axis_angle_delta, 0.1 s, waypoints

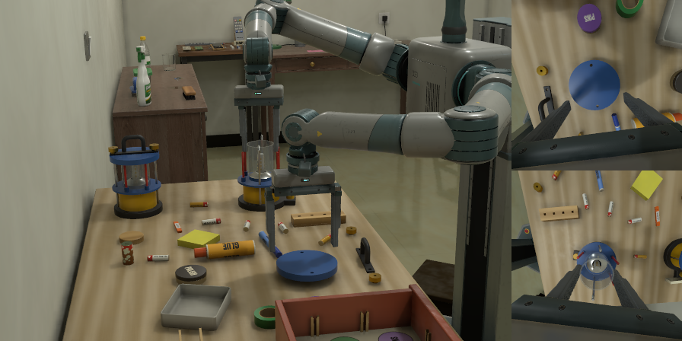R 564 -111 163, 0 0 -100, 93 -37 0, 74. L 604 335 64, 0 -1 -100, 99 -15 0, 127. Base. Camera 1108 1728 688, -26 -92 -30, -96 28 -3

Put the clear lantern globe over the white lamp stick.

right position: 0.0 0.0 -1.1; rotation: -0.67 -0.61 0.42 0.1; gripper: 7.1
left position: 0.0 0.0 0.0
base: 0.0 0.0 0.0
